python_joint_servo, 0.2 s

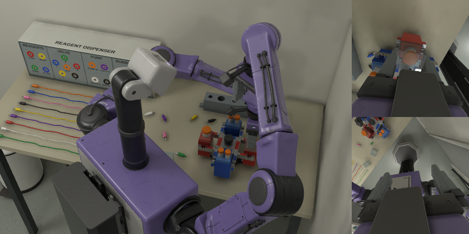R joints 165 30 66 87 32 -148 115, 332 -131 560, 0 0 -100, 0 -100 0, 94. L joints 105 13 67 77 -45 -90 30, 547 24 143, 1 0 -100, -81 -58 -1, 57. Torso joints 749. Base. Camera -333 -680 1414, 42 55 -72, 78 -63 -2
right.servo_j([2.873, 0.527, 1.154, 1.511, 0.553, -2.581, 2.013])
right.gripper.move(0.094)
left.servo_j([1.829, 0.233, 1.176, 1.346, -0.786, -1.566, 0.531])
left.gripper.move(0.057)
torso.move(0.749)
base.move(0.000, 0.000, 0.000)

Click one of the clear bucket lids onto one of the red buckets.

right.servo_j([2.876, 0.526, 1.153, 1.511, 0.556, -2.582, 2.014])
left.servo_j([1.841, 0.235, 1.176, 1.351, -0.775, -1.572, 0.533])
left.gripper.move(0.047)
